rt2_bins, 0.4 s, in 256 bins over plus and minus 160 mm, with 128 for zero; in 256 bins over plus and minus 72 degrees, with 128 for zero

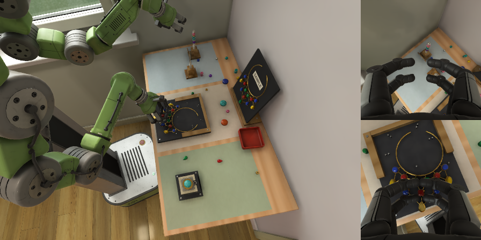R 354 -62 39, 40 -25 -88, -53 -85 0, 0, tips 18 -8 130, 18 5 130, -18 11 131, -18 -12 131. L 543 210 250, 47 33 -82, 57 -82 0, 22, tips 18 19 130, 18 -19 131, -18 -19 131, -18 19 131. Base. Camera 314 -494 804, 11 44 -89, 91 -40 -8

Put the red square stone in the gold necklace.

0 127 128 126 128 128 129 255 128 128 128 128 128 128 128 128 128 128 128 128 128 128 128 128 128 128 211 128 128 128 128 128 128 128 128 128 128 128 128 128 128 128
